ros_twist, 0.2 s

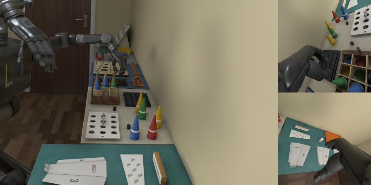R 399 -320 435, 0 0 -100, 99 -15 0, 96, tips 15 -12 123, 21 106 124, 4 106 125, -13 107 122, -28 104 102. L 470 484 175, 8 0 -100, -86 51 -7, 26, tips 15 -26 124, 23 -67 125, 6 -68 126, -10 -40 66, -22 -39 59. Base. Camera 819 -1018 680, -12 92 -38, 98 17 10

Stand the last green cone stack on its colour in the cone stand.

right_twist: {linear: {x: 0.004, y: -0.002, z: -0.002}, angular: {x: 0.00, y: 0.00, z: 0.00}}
right_gripper: {position: 0.096}
right_thumb: {thumb_x: 0.000, thumb_y: 0.000, thumb_z: 0.000}
right_index: {index_x: 0.000, index_y: 0.000, index_z: 0.000}
right_middle: {middle_x: 0.000, middle_y: 0.000, middle_z: 0.000}
right_ring: {ring_x: 0.000, ring_y: 0.000, ring_z: 0.000}
right_little: {little_x: 0.000, little_y: 0.000, little_z: 0.000}
left_twist: {linear: {x: 0.164, y: -0.170, z: -0.011}, angular: {x: -0.05, y: 0.04, z: 0.00}}
left_gripper: {position: 0.027}
left_thumb: {thumb_x: 0.000, thumb_y: 0.000, thumb_z: 0.000}
left_index: {index_x: 0.000, index_y: 0.000, index_z: 0.000}
left_middle: {middle_x: 0.000, middle_y: 0.000, middle_z: 0.000}
left_ring: {ring_x: 0.000, ring_y: 0.000, ring_z: 0.000}
left_little: {little_x: 0.000, little_y: 0.000, little_z: 0.000}
cmd_vel: {linear: {x: 0.000, y: 0.000}, angular: {z: 0.00}}
